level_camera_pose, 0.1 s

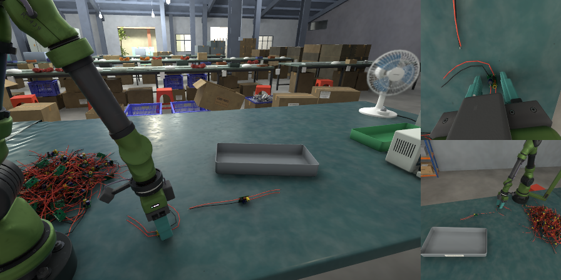R -116 407 409, 16 99 7, 40 0 -92, 43. Camera 1175, 0 40 92, 100 0 0
R471602352516599507540500408043

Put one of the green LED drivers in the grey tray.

R471602352516598507540500408013
